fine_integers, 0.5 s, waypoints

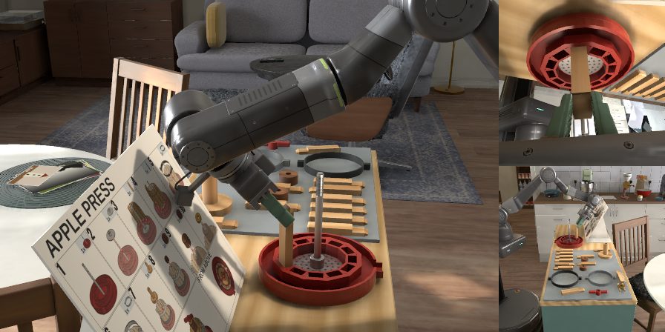R 531 275 128, -34 -54 -77, 85 -53 0, 23. Base. Camera 33 1027 561, 56 -75 -36, -80 -59 -1
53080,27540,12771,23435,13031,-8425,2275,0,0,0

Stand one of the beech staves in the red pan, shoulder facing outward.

53090,27532,11813,23435,13034,-8413,0,4,-4,0
